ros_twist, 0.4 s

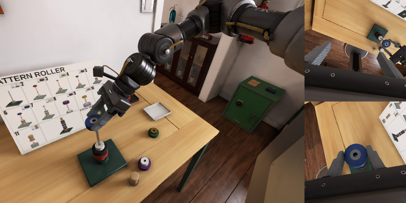R 520 -63 238, 24 66 -71, 94 -35 0, 51. L 571 160 512, 0 0 -100, 0 -100 0, 110. Camera 205 89 582, 45 -64 -62, -76 -64 11

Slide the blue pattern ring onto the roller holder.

right_twist: {linear: {x: 0.001, y: -0.001, z: -0.017}, angular: {x: -0.01, y: 0.01, z: 0.00}}
right_gripper: {position: 0.041}
left_twist: {linear: {x: 0.000, y: -0.001, z: 0.000}, angular: {x: 0.00, y: 0.00, z: 0.00}}
left_gripper: {position: 0.110}
